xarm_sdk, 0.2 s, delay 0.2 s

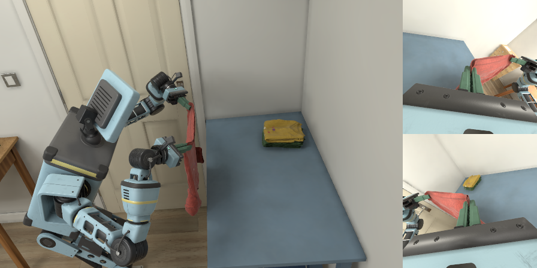R 552 -145 386, 66 67 -34, 59 -74 -32, 2. L 549 157 383, 65 -68 -35, -60 -73 32, 3. Base. Camera 690 -1171 1157, -6 82 -57, 99 0 -11
right.set_servo_cartesian([552.3, -145.2, 386.5, -136.7, -62.0, -1.5])
right.set_gripper_position(19)
left.set_servo_cartesian([549.5, 156.8, 382.8, 137.9, -61.7, -0.7])
left.set_gripper_position(20)
base.move(0.0, 0.0, 0.0)

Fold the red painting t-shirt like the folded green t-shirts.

right.set_servo_cartesian([549.4, -145.4, 378.2, -137.0, -61.0, -1.7])
right.set_gripper_position(0)
left.set_servo_cartesian([546.3, 156.2, 374.5, 138.7, -60.6, -0.9])
left.set_gripper_position(0)
base.move(-0.1, 0.0, 0.0)
